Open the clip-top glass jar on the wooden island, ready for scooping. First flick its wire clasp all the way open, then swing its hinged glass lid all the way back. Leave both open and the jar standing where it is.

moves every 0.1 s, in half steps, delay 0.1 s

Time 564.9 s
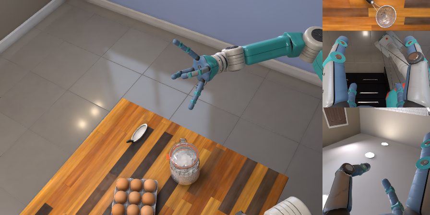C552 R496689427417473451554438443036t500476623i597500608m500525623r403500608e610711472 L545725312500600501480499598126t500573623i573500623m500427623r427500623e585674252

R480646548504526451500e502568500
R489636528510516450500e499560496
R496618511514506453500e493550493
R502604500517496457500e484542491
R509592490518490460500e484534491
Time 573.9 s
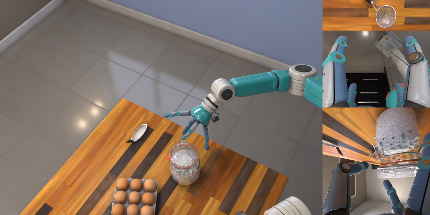C552 R497771431431557455497437423045t500471623i596500608m500529623r404500608e606746466 L546724312500600501480499598126t500573623i573500623m500427623r427500623e585674252

R500502488492504503500
R500504478487508506500
R502504473485510507500
R502498473487510506500
R502490475499506504500
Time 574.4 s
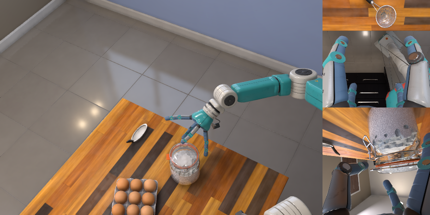C552 R497772426426550455496430429045t500471623i596500608m500529623r404500608e607750464 L546724312500600501480499598126t500573623i573500623m500427623r427500623e585674252

R503482479511500502500
R502470477523498502500
R503462473533498502500t500501500
R506452464541498503500
R508448454544498507500
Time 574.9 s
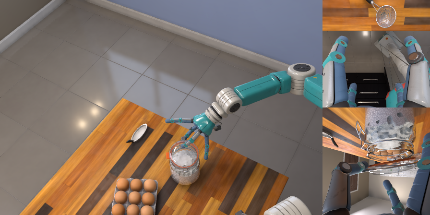C552 R497764418425557467498448415045t500471623i596500608m500529623r404500608e603742466 L546724312500600501480499598126t500573623i573500623m500427623r427500623e585674252

R512448441544498511500
R517454432545500513500t500502500
R516462428547500514500
R516476426547500516500
R514492427549500516500
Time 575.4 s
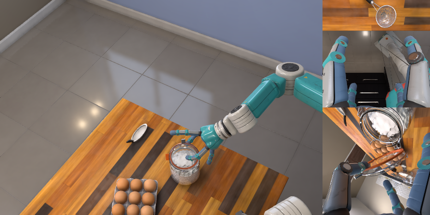C552 R501754400418556492502489401044t500472623i596500608m500529623r404500608e589740460 L546724312500600501480499598126t500573623i573500623m500427623r427500623e585674252

R512508431549502516500
R511522435549500514500t500499500
R512534441549496514500
R512546453549494512500
R512556463549494512500
